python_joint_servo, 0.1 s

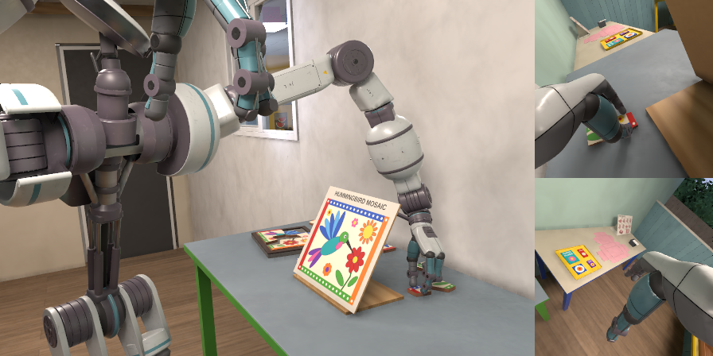R joints 107 54 -56 113 -107 101 -129, 648 -244 546, 0 0 -100, 100 0 0, 119, tips 21 -14 152, 30 130 154, 6 130 155. L joints -41 132 -25 91 57 46 52, 492 608 28, -12 -20 -97, -87 50 0, 14, tips 21 -34 153, 23 -81 154, 9 -54 93. Torso joints 531. Base. Camera 969 -515 538, -66 73 -16, 75 66 -6
right.servo_j([1.871, 0.942, -0.975, 1.964, -1.862, 1.769, -2.253])
right.gripper.move(0.119)
right.move_thumb(0.021, -0.014, 0.152)
right.move_index(0.030, 0.130, 0.154)
right.move_middle(0.006, 0.130, 0.155)
left.servo_j([-0.712, 2.296, -0.444, 1.583, 0.991, 0.797, 0.910])
left.gripper.move(0.014)
left.move_thumb(0.021, -0.034, 0.153)
left.move_index(0.023, -0.081, 0.154)
left.move_middle(0.009, -0.054, 0.093)
torso.move(0.531)
base.move(0.000, 0.000, 0.000)

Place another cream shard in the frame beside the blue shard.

left.servo_j([-0.714, 2.293, -0.442, 1.584, 0.992, 0.795, 0.906])
left.gripper.move(0.008)
left.move_thumb(0.021, -0.039, 0.153)
left.move_index(0.023, -0.077, 0.154)
